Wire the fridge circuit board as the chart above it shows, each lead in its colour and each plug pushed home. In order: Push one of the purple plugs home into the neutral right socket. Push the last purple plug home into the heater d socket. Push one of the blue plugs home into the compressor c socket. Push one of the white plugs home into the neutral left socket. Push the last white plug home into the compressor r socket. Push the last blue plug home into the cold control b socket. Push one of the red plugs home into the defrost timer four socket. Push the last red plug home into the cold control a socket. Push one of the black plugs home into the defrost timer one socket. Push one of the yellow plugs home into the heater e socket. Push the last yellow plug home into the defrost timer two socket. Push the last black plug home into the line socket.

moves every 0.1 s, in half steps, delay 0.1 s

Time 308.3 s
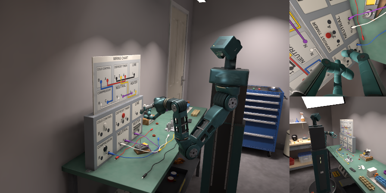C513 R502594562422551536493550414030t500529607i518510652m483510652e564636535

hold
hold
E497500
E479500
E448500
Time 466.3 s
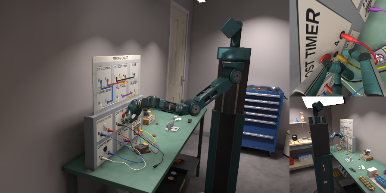C513 R473615590444579525561560448034t500529606i520512652m480512652e577591589

R513500493
R526502487
R529504486
R524504490m501500500
R513500495
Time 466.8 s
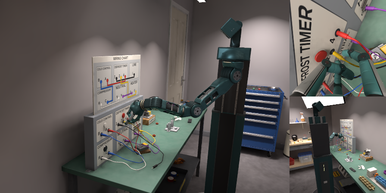C513 R477616588444579525561560448033t500529606i519511652m481511652e580595588

hold
R500500500
hold
Ri491495500m509495500
Ri479488488m522487487
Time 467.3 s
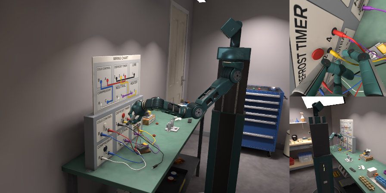C513 R478616587444579525561559448032t500529606i519511652m481511652e581596588

Ri478487486m522487486
Ri479488485m521488485
Ri480488484m520488484
Ri480489483
hold
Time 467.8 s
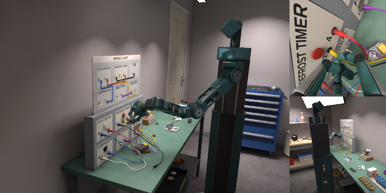C513 R478616587444579525561559448015t500529606i507504647m491505649e581596588

hold
hold
hold
R499500502
R497504503
R493504504
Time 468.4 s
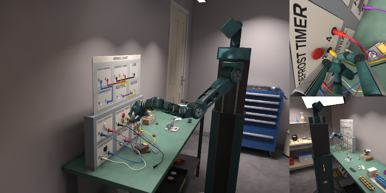C513 R478616587444579525561559448015t500529606i506504647m491505649e581596588

R489502507
R486502508
R482502511
R478502512
R478502512
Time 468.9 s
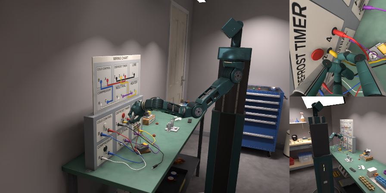C513 R478617587445579525561559448015t500529606i507504646m491505648e580594588

R480502511502502499500
R481504513
hold
hold
R495502505
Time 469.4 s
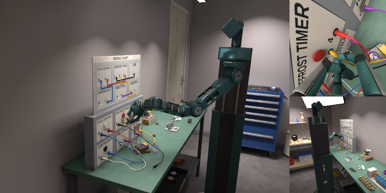C513 R477617588445580526562559448016t500529606i507504646m491505648e578593588

R506502498
R505504497
R505502497
R506502498
R505502497500500500500
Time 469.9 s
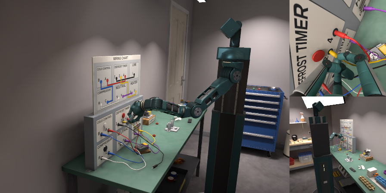C513 R477617588445579526561559448015t500529606i506504646m491505648e580594588

hold
R505502497500500500500i499499498m504497495
Ri512507500m489506498
Ri511506498
Ri511506498m489506498
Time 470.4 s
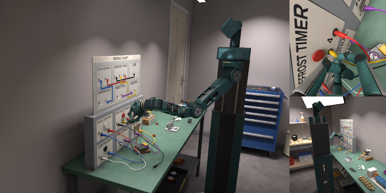C513 R477617588445579526561560448021t500529606i510506645m488507646e580595588

R500500500i510506504m493504503
Ri503501506m499500505
Ri497498504m504498504
Ri496498504m504498504
Ri498499503
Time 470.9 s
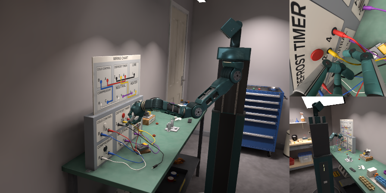C513 R477617587445579526561560448032t500529606i518510649m481511650e580595588

Ri500500503
hold
hold
R513476495
R529454486
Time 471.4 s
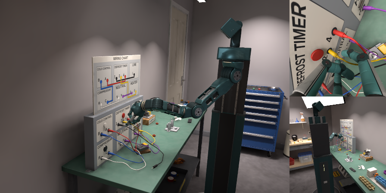C513 R478615587445579526561560448030t500529606i517510653m482510652e581595587

R551446466500492500500
R569454447498480501500
R579476430500466500500
R581496421502454499500
R580504417504448499500
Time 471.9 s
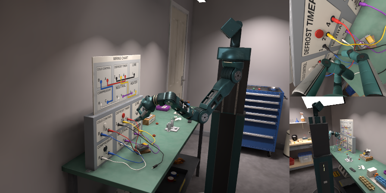C513 R494606574441579515570560460030t500529606i517510653m482510652e589602585

R577506416504446501500
R575508416507446502500
R575510416509446504500
R575518416512446505500
R572534419512448505500
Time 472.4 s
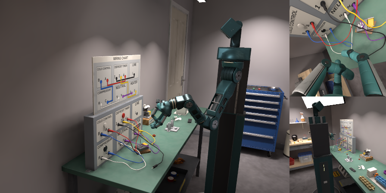C513 R515608550438578490578563502030t500529606i517510653m482510652e605614587

R554562438507460504500
R535590460503474503500
R519610478502486501500
R510616491
R504612499498498501500
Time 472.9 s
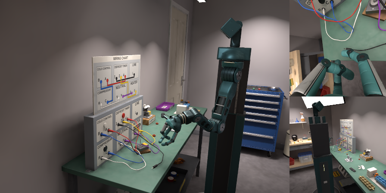C513 R526630538440577478572564527030t500529606i517510653m482510652e619621594

R502602501498498501500
R502578499
R502552499
R500526500
hold
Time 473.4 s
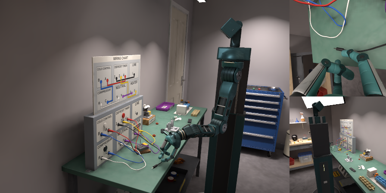C513 R527651537440576477571565527030t500529606i517510653m482510652e624623598

hold
R500498500
hold
hold
R488506495502498499500
R475514490
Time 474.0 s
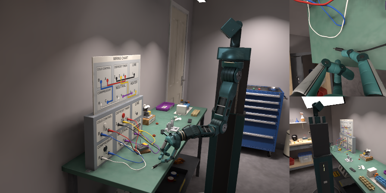C513 R526651537440576477571564527030t500529606i517510653m482510652e624623598

R470520489500498500500
R473520491500498500500
R480520493500498500500
R486522495
R495522497
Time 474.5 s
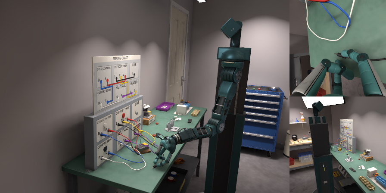C513 R519657535440577476571564529030t500529606i517510653m482510652e618621594

R500520500
R502512499
hold
Rm500500501
hold
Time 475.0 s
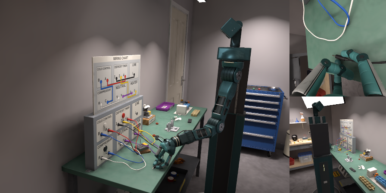C513 R519660535440576476571564529029t500529606i517510652m483510652e618621594

Ri491495501m509495501
Ri481489491m522487486
Ri483490491m520488486
Ri487494492m516491487
Ri487495493m513494491
